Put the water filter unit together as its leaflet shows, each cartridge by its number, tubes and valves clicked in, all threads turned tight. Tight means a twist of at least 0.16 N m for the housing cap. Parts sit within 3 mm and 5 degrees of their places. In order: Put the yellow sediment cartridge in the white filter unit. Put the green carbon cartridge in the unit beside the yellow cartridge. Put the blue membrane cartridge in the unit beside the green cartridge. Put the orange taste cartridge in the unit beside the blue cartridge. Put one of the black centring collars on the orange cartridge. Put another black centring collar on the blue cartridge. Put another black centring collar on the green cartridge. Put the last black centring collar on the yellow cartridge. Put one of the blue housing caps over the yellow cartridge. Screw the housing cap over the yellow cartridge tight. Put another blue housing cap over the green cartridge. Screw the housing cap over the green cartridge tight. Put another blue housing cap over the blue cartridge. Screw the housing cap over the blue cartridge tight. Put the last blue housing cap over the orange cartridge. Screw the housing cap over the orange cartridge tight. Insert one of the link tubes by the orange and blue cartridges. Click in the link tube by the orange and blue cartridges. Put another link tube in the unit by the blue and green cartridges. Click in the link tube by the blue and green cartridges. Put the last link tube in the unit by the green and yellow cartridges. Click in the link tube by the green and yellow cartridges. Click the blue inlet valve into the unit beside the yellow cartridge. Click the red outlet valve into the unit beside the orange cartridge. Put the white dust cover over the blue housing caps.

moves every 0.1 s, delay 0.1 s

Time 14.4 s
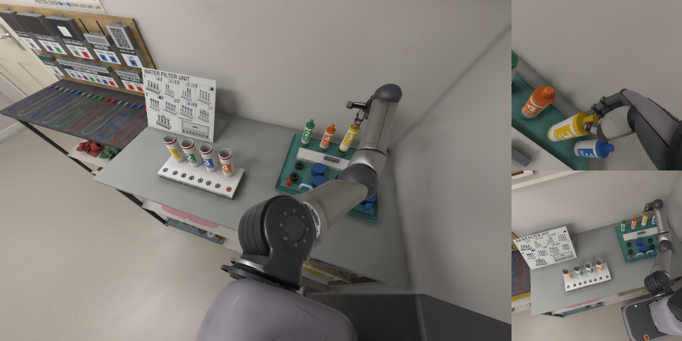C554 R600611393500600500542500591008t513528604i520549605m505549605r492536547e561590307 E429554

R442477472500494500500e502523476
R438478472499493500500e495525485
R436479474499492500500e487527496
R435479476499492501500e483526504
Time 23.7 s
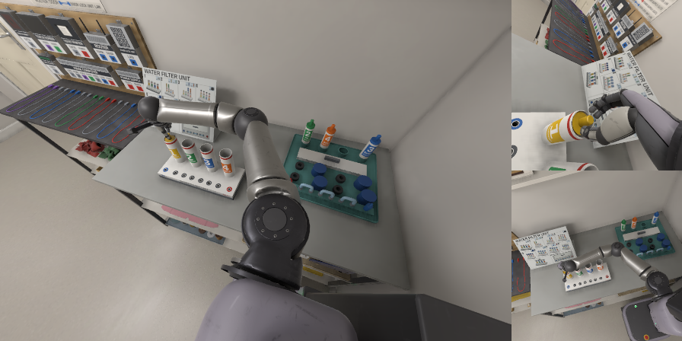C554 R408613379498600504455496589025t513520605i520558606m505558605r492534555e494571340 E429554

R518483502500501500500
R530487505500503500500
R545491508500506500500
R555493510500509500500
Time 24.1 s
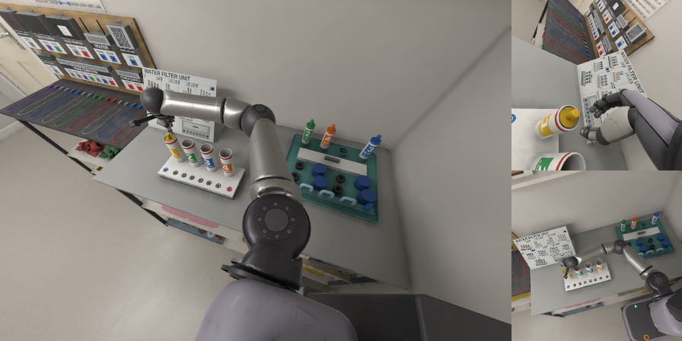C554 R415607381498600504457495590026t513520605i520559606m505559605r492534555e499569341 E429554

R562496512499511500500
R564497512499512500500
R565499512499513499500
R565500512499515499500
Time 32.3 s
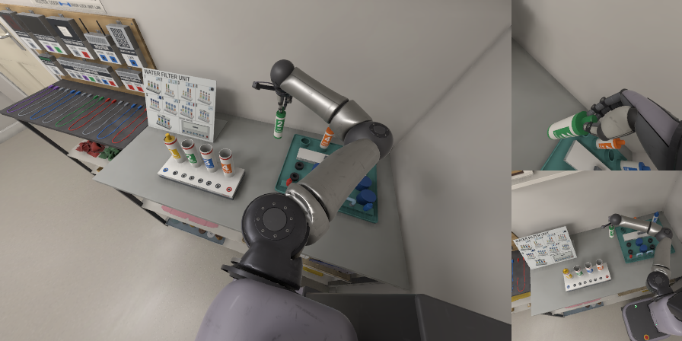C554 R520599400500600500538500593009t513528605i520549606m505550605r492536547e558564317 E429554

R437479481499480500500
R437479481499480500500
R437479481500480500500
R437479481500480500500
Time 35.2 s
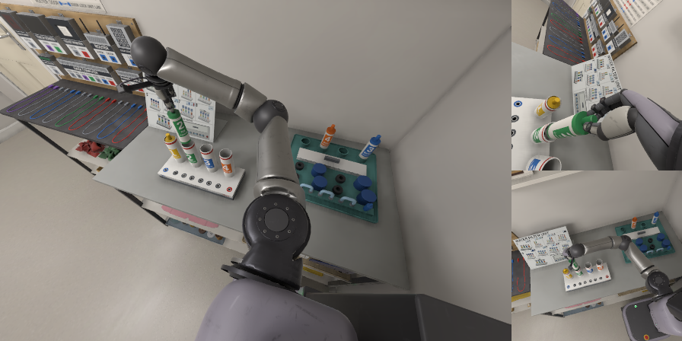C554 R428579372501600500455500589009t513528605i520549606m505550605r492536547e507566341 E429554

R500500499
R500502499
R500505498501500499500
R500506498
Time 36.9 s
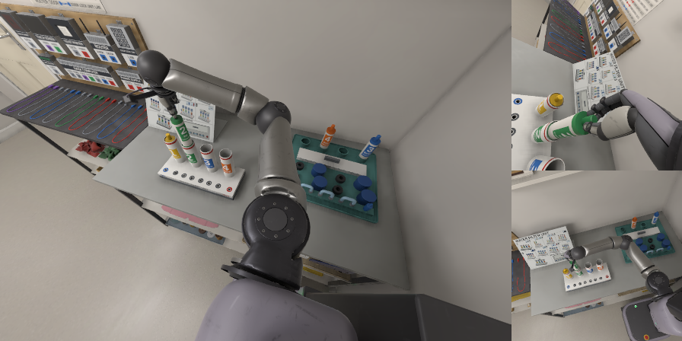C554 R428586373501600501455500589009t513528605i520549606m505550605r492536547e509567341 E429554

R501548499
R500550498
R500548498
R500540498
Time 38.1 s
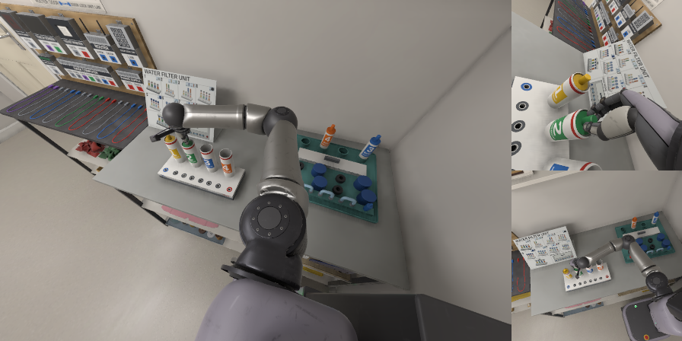C554 R428616372502600501455500589009t513528605i520549606m505550605r492536547e513571341 E429554

Rt501503499i500498499m500498499
Rt500499500i500501500m500501500
Rt500498500i500502500m500503501
Rt500497500i499504500m500504500
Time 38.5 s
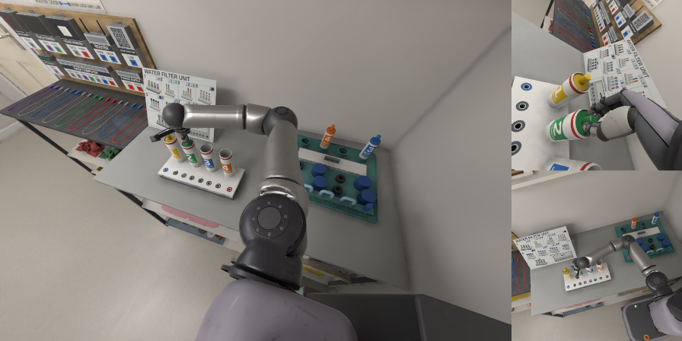C554 R428616372501600501455500589010t513527605i520549606m505550605r492536547e513571341 E429554

Rt500496500i500504500m500505500
Rt500495500i500507500m500506500r500499504
Rr500498505
Rr500498506
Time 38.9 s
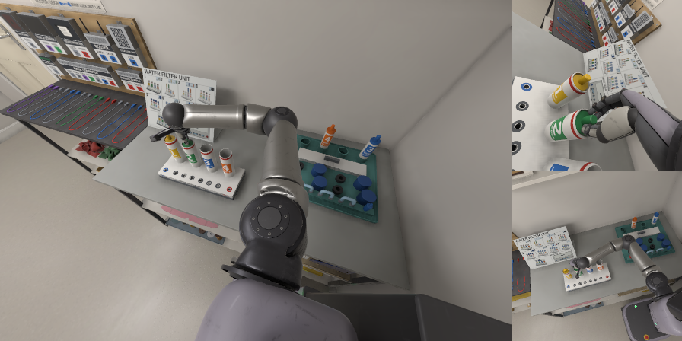C554 R428616372501600501455500589019t513523605i520554606m505555605r492536548e513571341 E429554

Rr500499505
hold
Rr500500502
R500498499
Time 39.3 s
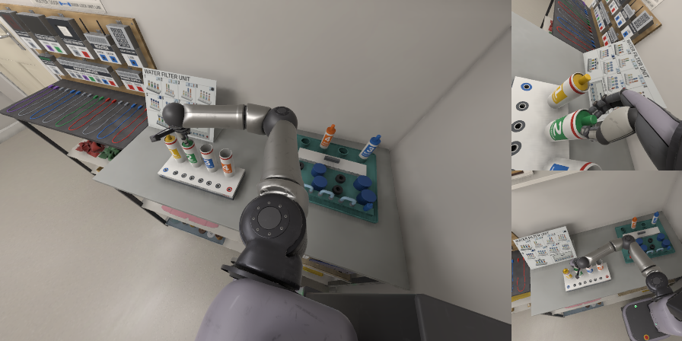C554 R428616372501600501455500589025t513521605i520558606m505558606r492534555e513571341 E429554

R500490499
R501482499t500499500i500501500m500501500
R503478499
R508479500
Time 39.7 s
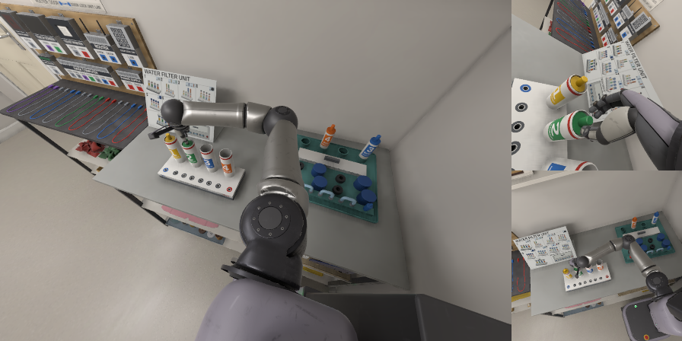C554 R428613372501600501455500589025t513520605i520558606m505558606r492534555e514571341 E429554

R518483502500501500500
R531487503500503500500
R546491505500507500500
R557495507500510500500
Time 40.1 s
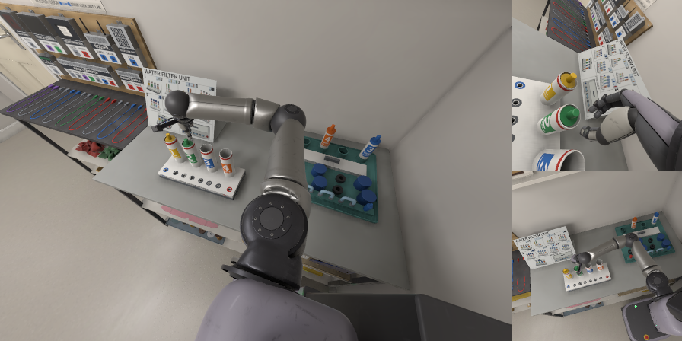C554 R435607373501600501457500590026t513520605i520559606m505559606r492534555e518569340 E429554

R563498508500512500500
R565499508500514500500
R565501508500515500500e547488476
R565501508500516500500
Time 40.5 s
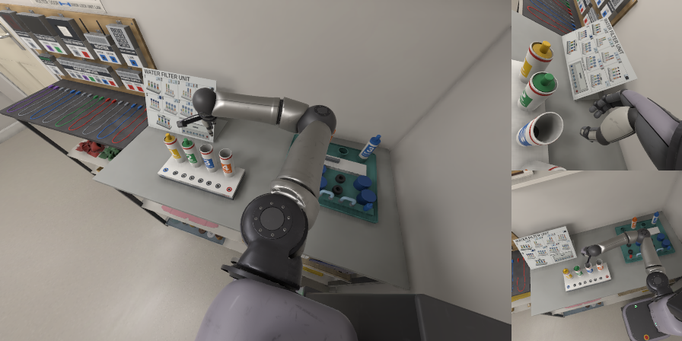C554 R456607377501600501470499596027t513520605i520559606m505559606r492534555e535566335 E429554

R565502509500517500500
R566503509499518500500
R566504509499519500500
R565504509500519500500
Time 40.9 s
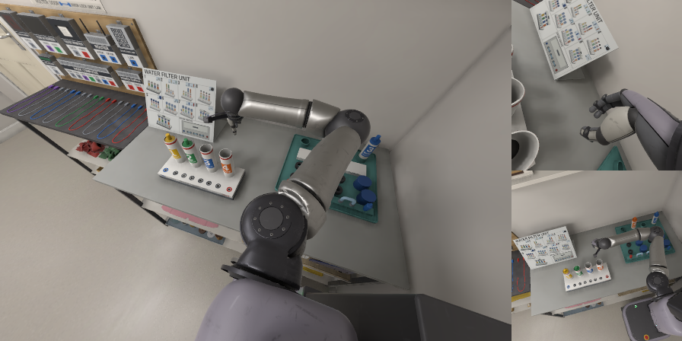C554 R479608380501600500490500600027t513520605i520559606m505559606r492534555e549562326 E429554

R565504508500519500500
R565504508500520500500
R565505508500520500500
R565505509500520500500
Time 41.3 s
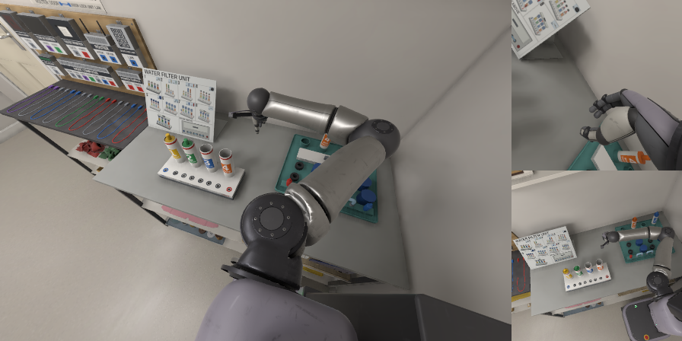C554 R502610384500600500514500599027t513520605i520559606m505559606r492534555e559561316 E429554

R565505509500520499500
R565504509500520499500
R565504509500520500500
R565504509500520500500
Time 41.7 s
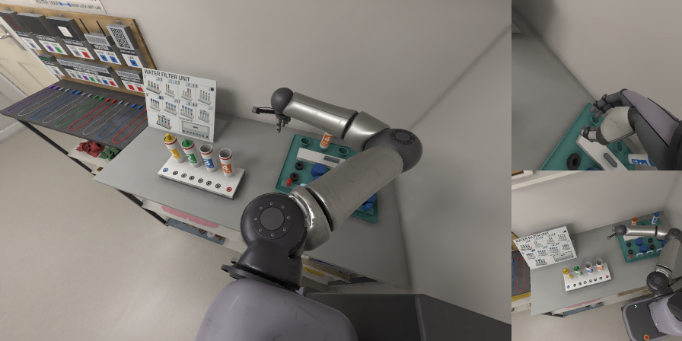C554 R525612387500600500537500593027t513520605i520559606m505559606r492534555e565560308 E429554

R565505508500520500500
R565505508500519500500
R565504508500518500500
R565504509500518499500
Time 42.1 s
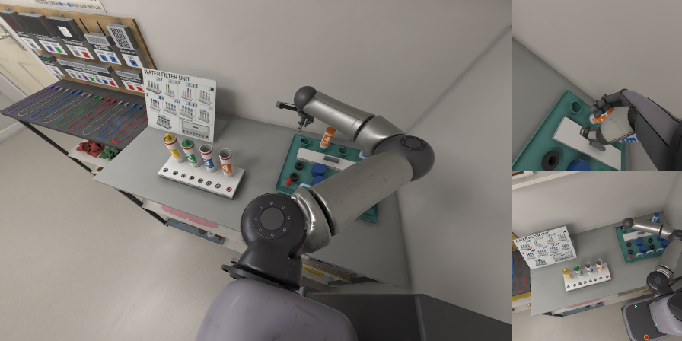C554 R548614391499600500557501582027t513520605i520559606m505559606r492534555e567560303 E429554

R565504509500517499500
R564504509500516499500
R564503509501514500500
R563502508501513500500e496509510
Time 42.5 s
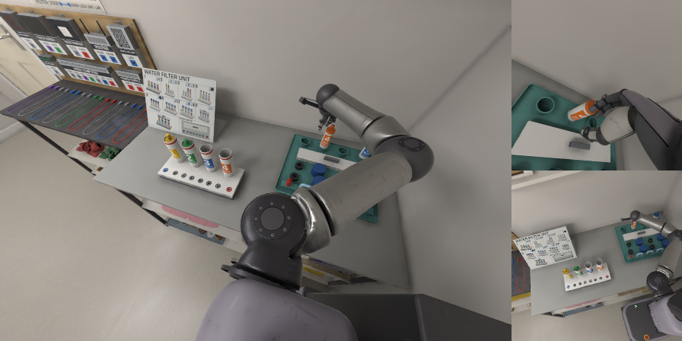C554 R570615394499600499573501569027t513520605i520559606m505559606r492534555e567561303 E429554

R558502507501511499500e495512512
R551502506500508499500
R538501505500505499500
R527500504
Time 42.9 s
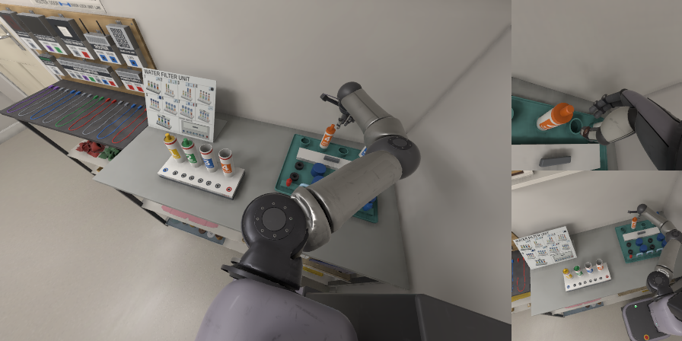C554 R590616397499600500581501559027t513520605i520559606m505559606r492534555e566564306 E429554

R514499502
hold
hold
hold
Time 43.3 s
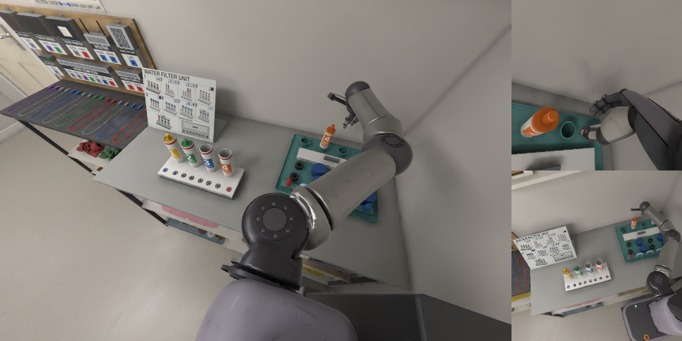C554 R596616398499600500581501558027t513520605i520559606m505559606r492534555e564565309 E429554

hold
hold
R498499499
R497499500
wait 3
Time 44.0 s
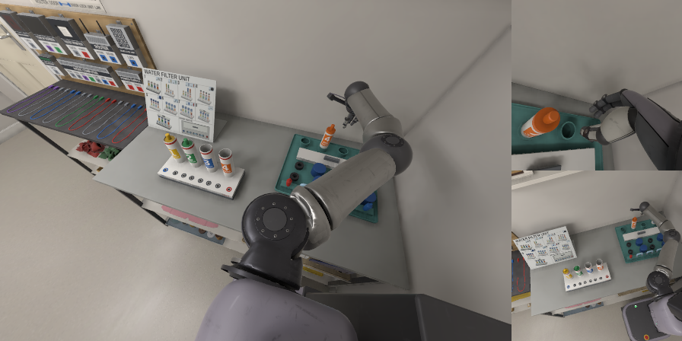C554 R596616398500600500581500558027t513520605i520559606m505559606r492534555e564565309 E429554

hold
B496500500
B485500499
B469499499
B455499499
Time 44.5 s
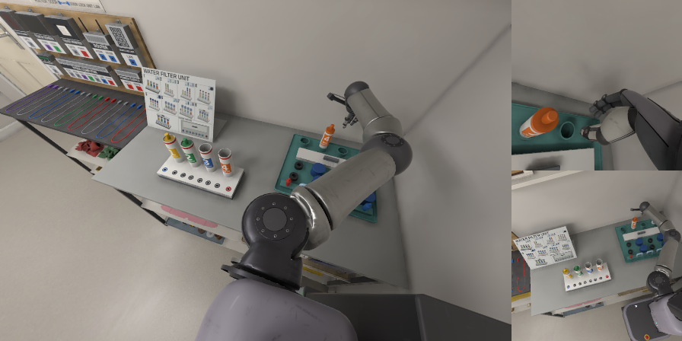C554 R596616398500600500581500558027t513520605i520559606m505559606r492534555e566565308 E429554

B447499498
R502499498 B447500498
B453499498
B465499499
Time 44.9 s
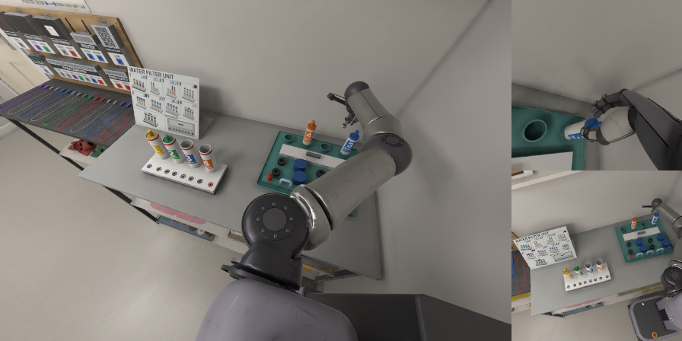C554 R595617398499600500581501558027t513520605i520559606m505559606r492534555e563565309 E429554

B482500499
hold
hold
hold
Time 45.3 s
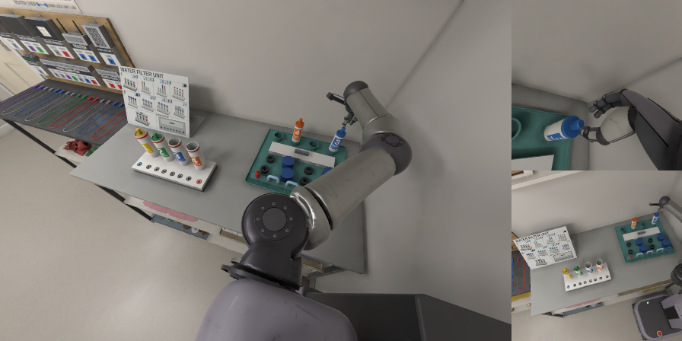C554 R594616398499600500581501558027t513520605i520559606m505559606r492534555e563565309 E429554

hold
hold
hold
hold
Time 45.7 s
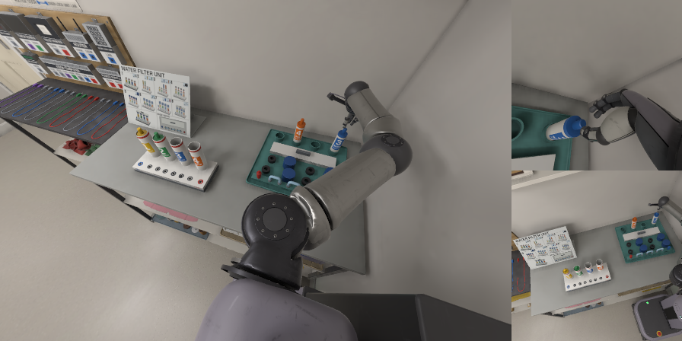C554 R595616398499600500581501558027t513520605i520559606m505559606r492534555e564565309 E429554

hold
hold
R499500499
R498504499
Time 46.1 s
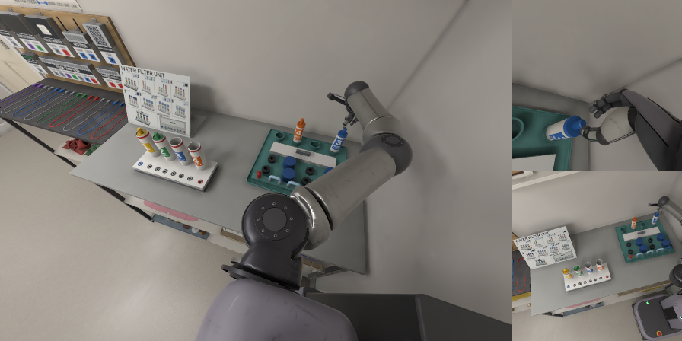C554 R595616398500600500581500558027t513520605i520559606m505559606r492534555e564565309 E429554

R498509499
R498513499
R498515500
R498514499
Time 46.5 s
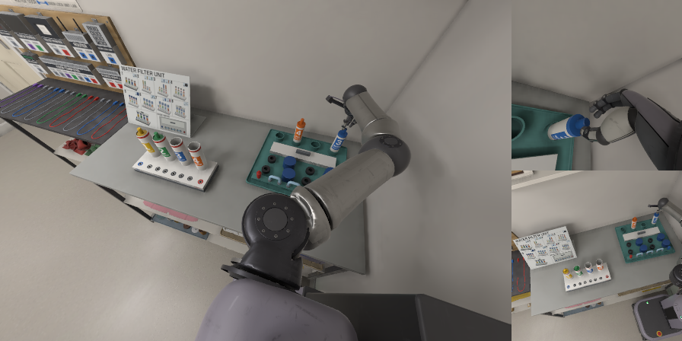C554 R595620398500600500581500558027t513520605i520559606m505559606r492534555e564566309 E429554

R498512499
R499508499
hold
hold
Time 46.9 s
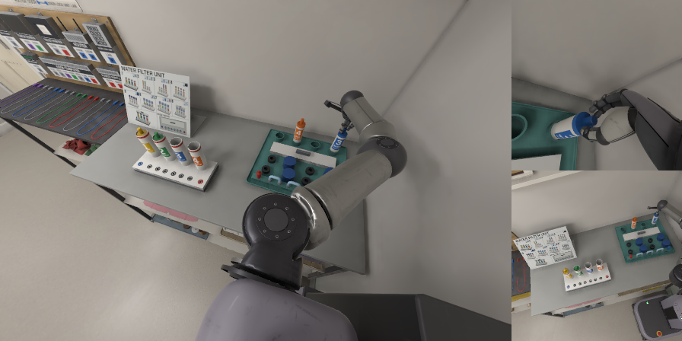C554 R595624398500600500581500558027t513520605i520559606m505559606r492534555e564568310 E429554

Rt500506500i500494500m500495500
Rt500507500i500493500m500494500
Ri500493500m500494500
Rt500506499i500493499m500494499
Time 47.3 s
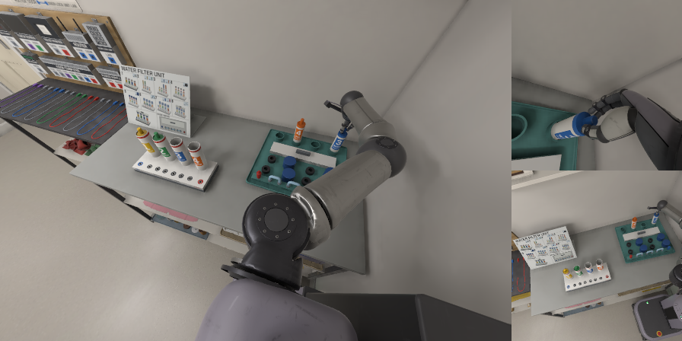C554 R595624398500600500581500558017t513525605i520554606m505554606r492534555e564568310 E429554

Rt500506499i500493499m500494499
Rt500505500i500493500m500494500
Rt500501500i500498500m500499500
Rt500505498i499499499m500498498
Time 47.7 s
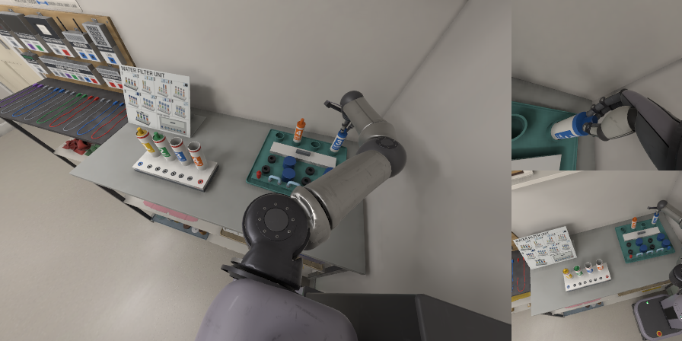C554 R595624398500600500581500558010t513527605i521548606m505550606r492534555e564568310 E429554

Rt501510496i499498498m500496497r500500498
Rt501513495i499496498m500495497
Rr500500497
Rt500511497i499495498m500494498
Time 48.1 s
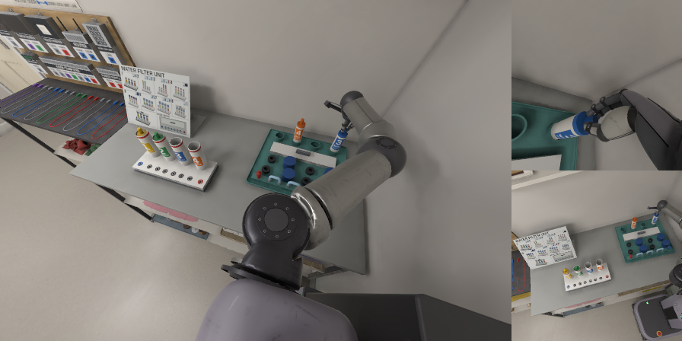C554 R595624398500600500581500558008t513529604i520548605m505551605r492534553e564568310 E429554

Rr500500498
Rr500500498
hold
Rr500500498
hold
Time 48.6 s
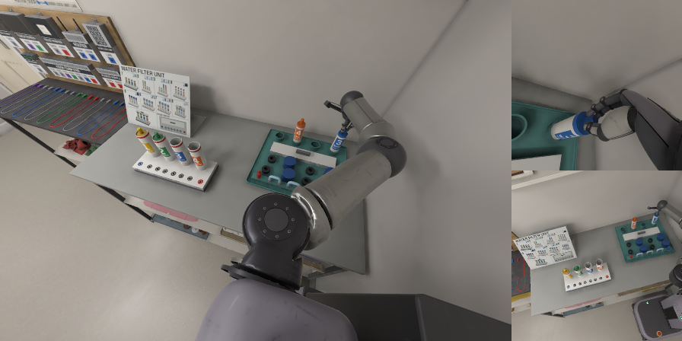C554 R595624398500600500581500558008t513529604i520548605m506551605r492534550e564568310 E429554

R499493499t501511496m499493497r500501498
R499484499
R498476499
R497473499r500501499
R492474498e501490497
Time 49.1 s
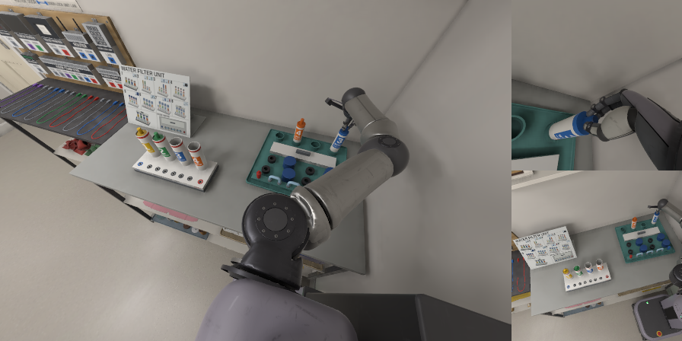C554 R595620398500600500581500558008t513529604i520548605m505551605r492535548e564566309 E429554

R483477497e502491495
R469479496500498499500e504491491
R454480494500495499500
R443480493500493500500
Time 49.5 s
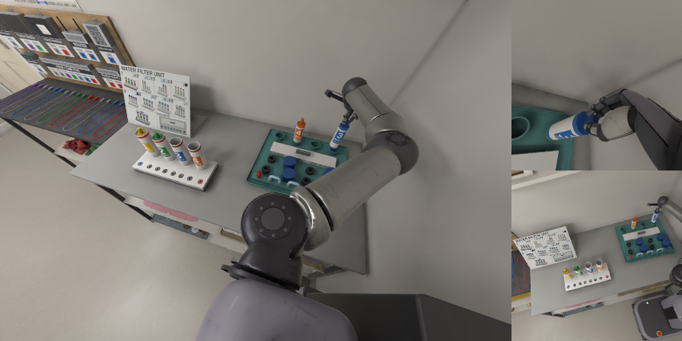C554 R591612397500600500581500559008t513529604i520548605m505551605r492536548e565562307 E429554

R436481491500491500500
R433482491500489500500
R432482491500488500500e499491499
R431483492500488501500
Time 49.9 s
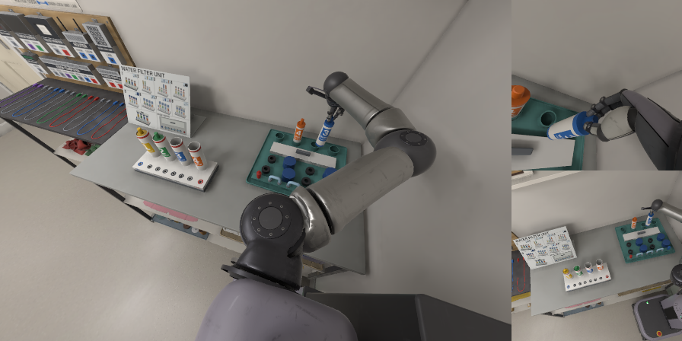C554 R570606395501600500575499566008t513529604i520548605m505551605r492536548e566557304 E429554

R431483491499487501500
R431483491499486500500
R431482491499486500500
R431482491500485500500
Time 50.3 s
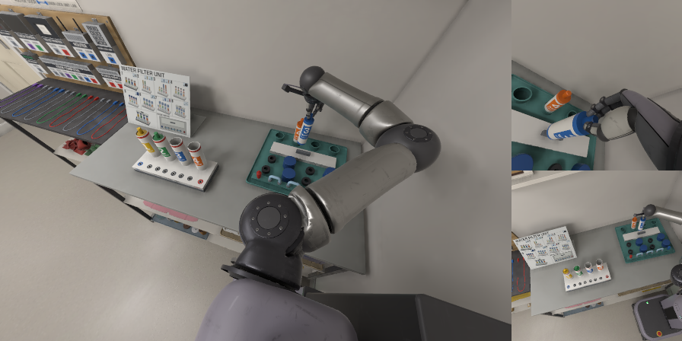C554 R547601392500600500564500577008t513529604i520548605m505551605r492536548e565554305 E429554

R431483492500485501500
R432483491500485500500e487501520
R432483491500484500500
R432483491500484500500
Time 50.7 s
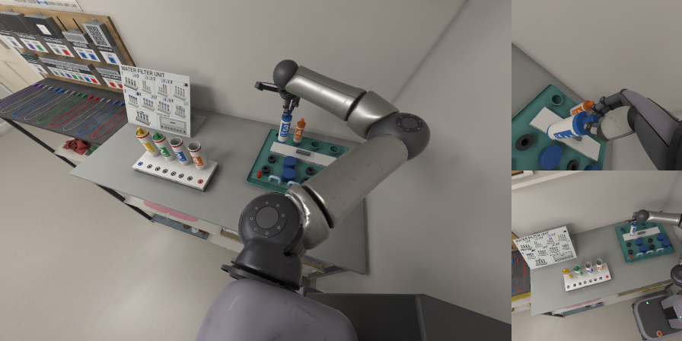C554 R524595389500600500549500587008t513529604i520548605m505551605r492536548e562552310 E429554

R432483492500484500500
R431484491500484500500
R431484491500484500500
R431485491500485500500
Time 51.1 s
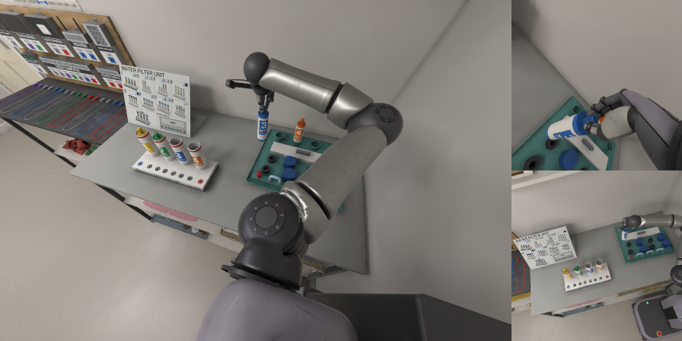C554 R501589386501600500532500595008t513529604i520548605m505551605r492536548e555553319 E429554

R432484491500485501500
R432485491500485501500
R432486491499485500500
R432487491499486500500
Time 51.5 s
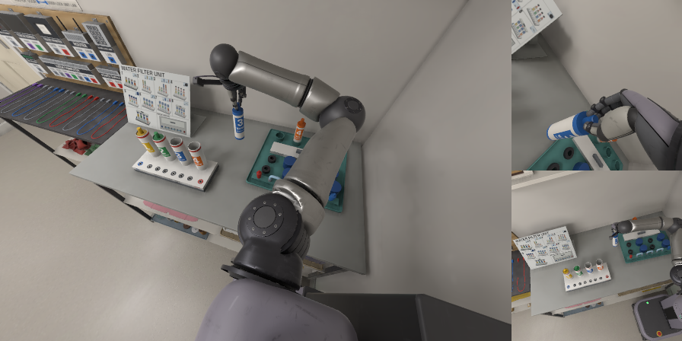C554 R477584383500600500514500599008t513529604i520548605m505551605r492536548e542557330 E429554

R431487491500486500500
R431488491500487500500e437523521
R431488491500487501500
R431489490501488501500
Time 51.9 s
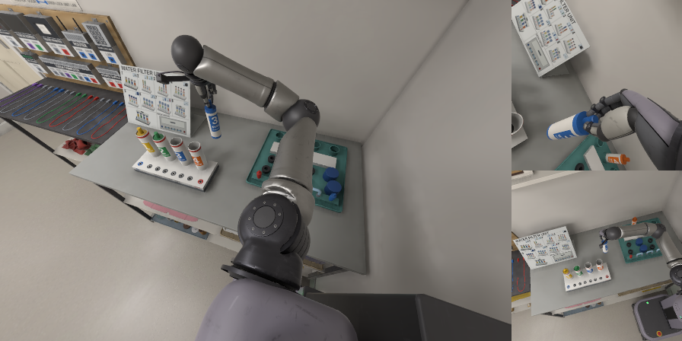C554 R454580380501600499497501600008t513529604i520548605m505551605r492536548e522566339 E429554

R431491490501489500500
R433494490501490500500
R438498491501492500500
R449502492501494500500
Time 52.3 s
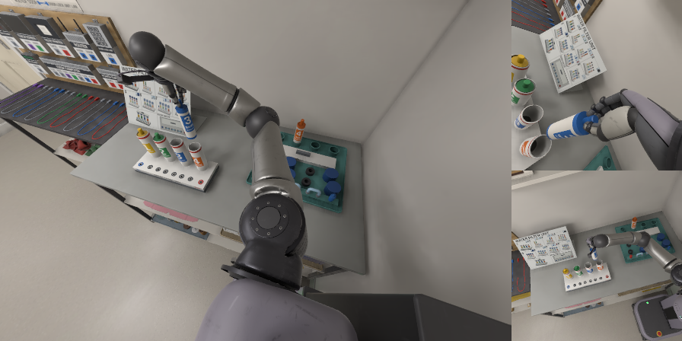C554 R430578377501600499484501599008t513529604i520548605m505551605r492536548e499571341 E429554

R463506494
R478507496
hold
hold
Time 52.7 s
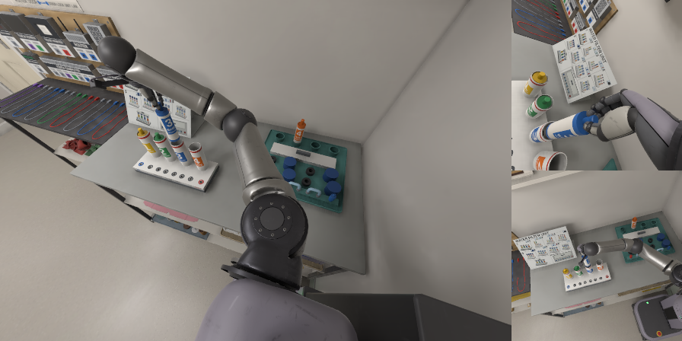C554 R416580376501600500479501598008t513529604i520548605m505551605r492536548e487571339 E429554

hold
hold
hold
hold
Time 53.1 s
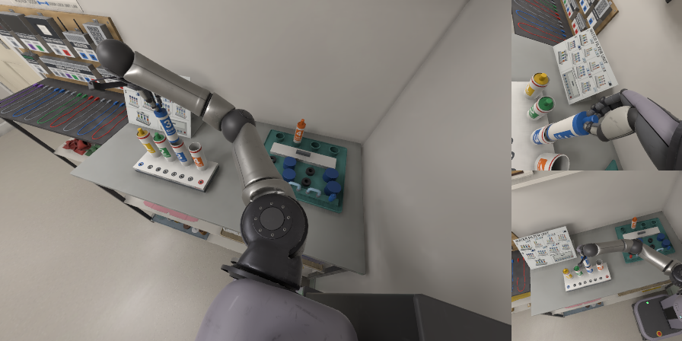C554 R415581375501600500479500598008t513529604i520548605m505551605r492536548e486571339 E429554

R502499498
hold
Rt501510497r500501499
hold
